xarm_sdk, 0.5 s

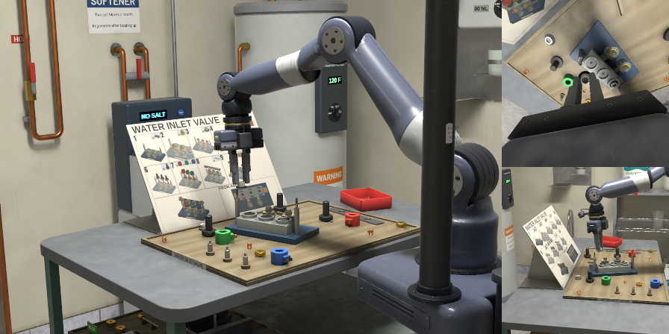R 568 237 144, -11 1 -99, 0 -100 -1, 17. Base. Camera -988 910 501, 90 -40 -19, -41 -91 -2
arm.set_servo_cartesian([568.4, 236.5, 143.7, -179.6, 6.0, 0.0])
arm.set_gripper_position(129)
base.move(0.0, 0.0, 0.0)

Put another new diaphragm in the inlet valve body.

arm.set_servo_cartesian([561.5, 220.6, 84.6, -179.7, 6.8, 0.0])
arm.set_gripper_position(85)
